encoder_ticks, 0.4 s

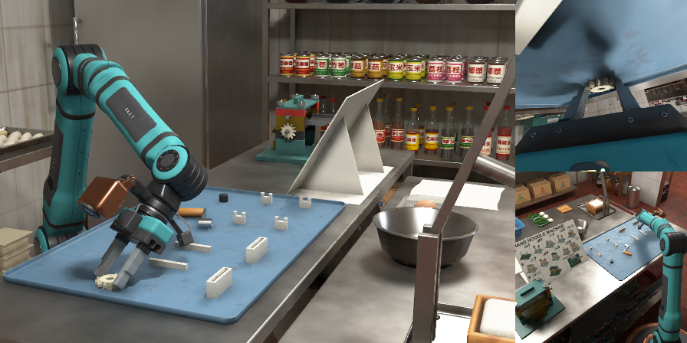R joints 30 21 89 -48 68 97, 689 -548 21, -23 -67 -71, 94 -33 0, 50. Base. Camera 1422 -1436 495, -43 87 -25, 89 45 0
2394,2286,3062,1500,2822,3156,50,0,0,2048

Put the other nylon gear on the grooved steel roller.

2394,2283,3053,1504,2831,3146,40,0,0,2048
